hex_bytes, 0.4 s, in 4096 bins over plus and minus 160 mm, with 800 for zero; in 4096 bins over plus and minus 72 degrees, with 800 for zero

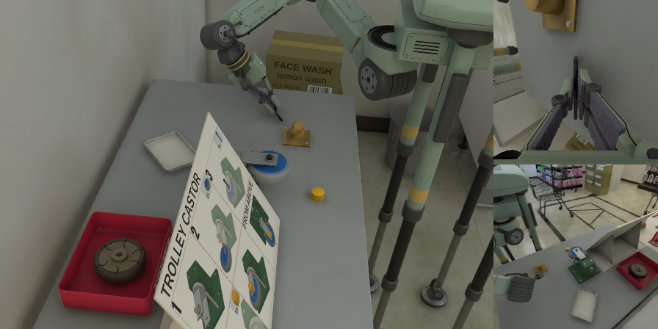R 98 796 1242, 61 79 0, -79 61 0, 5. Base. Camera 1653, 2 63 78, 100 -3 0

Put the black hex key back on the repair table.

8068668037047F9805FFF800800800
